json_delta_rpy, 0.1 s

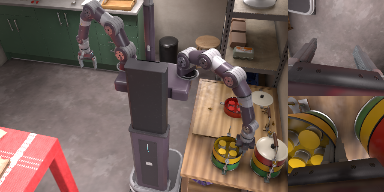R -202 -554 92, 0 2 -100, 2 -100 -2, 6. L 171 527 267, 0 0 -100, 0 100 0, 94. Base. Camera -1248 -347 1396, 71 24 -67, 27 -96 -5

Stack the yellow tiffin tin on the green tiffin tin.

{"right": {"position": {"x": 0.2, "y": 0.1, "z": -0.9}, "grip": 0.00}}
